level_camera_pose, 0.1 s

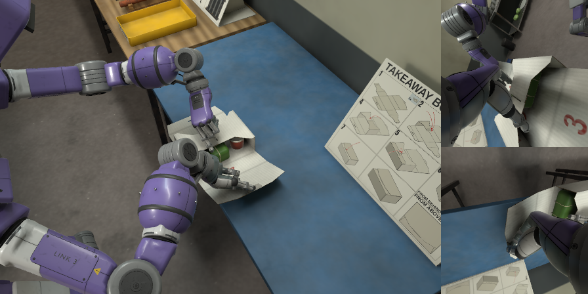R 15 787 556, 94 33 -8, -25 84 47, 0, tips 19 35 124, 18 46 124, 6 45 62, -10 43 56. L -80 801 756, 39 92 -4, 10 0 100, 70, tips 15 12 123, 15 -102 125, 7 -43 74, -10 -40 66. Base. Camera 867, -5 75 66, 100 7 0
R504697389594533492475584547000t500500500i500500500m500500500r500500500 L480700439539592496510500600070t500500500i500500500m500500500r500500500 B500500500

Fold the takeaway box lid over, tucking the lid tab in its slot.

R504697389595528489479589540000t498508498i501495498 L480700439539592497508500600072t500499500i500496499
